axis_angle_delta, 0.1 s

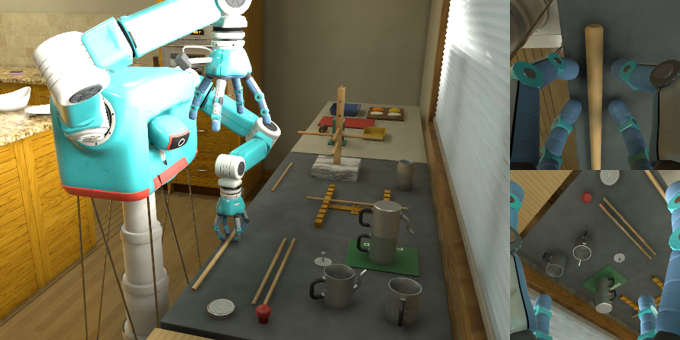R 409 -348 463, 0 0 -100, 0 100 0, 126, tips 0 -73 123, 72 0 123, 0 72 123, -72 0 123. L 282 30 12, 0 0 -100, 72 69 0, 39, tips 0 26 123, 26 0 123, 0 -26 123, -26 0 123. Base. Camera 691 -1182 664, -25 91 -33, 96 27 0

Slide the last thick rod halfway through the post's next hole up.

right position: 0.0 0.0 0.0
left position: 0.0 0.0 -0.1; gripper: 2.9; thumb: 0.0 -0.4 0.0; index: -0.5 0.0 0.0; middle: 0.0 0.4 0.0; ring: 0.5 0.0 0.0
base: 0.0 0.0 0.0
